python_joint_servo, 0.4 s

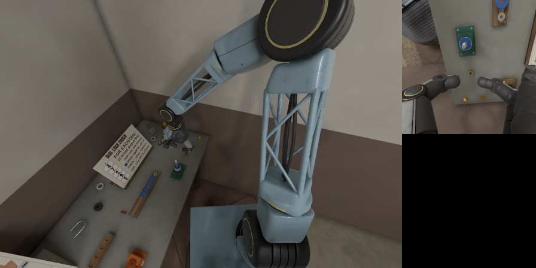R joints 3 26 45 124 -29 41 1, 487 295 147, 1 -1 -100, 50 87 0, 33, tips 0 -30 158, 30 118 163, 0 27 160, -30 123 158. Torso joints 452. Base. Camera 17 200 819, 64 -3 -76, -4 -100 0
arm.servo_j([0.047, 0.451, 0.777, 2.159, -0.500, 0.712, 0.016])
arm.gripper.move(0.033)
arm.move_thumb(0.000, -0.030, 0.158)
arm.move_index(0.030, 0.118, 0.163)
arm.move_middle(0.000, 0.027, 0.160)
arm.move_ring(-0.030, 0.123, 0.158)
torso.move(0.452)
base.move(0.000, 0.000, 0.000)

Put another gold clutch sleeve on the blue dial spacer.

arm.servo_j([0.049, 0.647, 0.686, 2.109, -0.699, 0.607, -0.161])
arm.gripper.move(0.034)
arm.move_index(0.030, 0.125, 0.157)
arm.move_ring(-0.030, 0.124, 0.158)
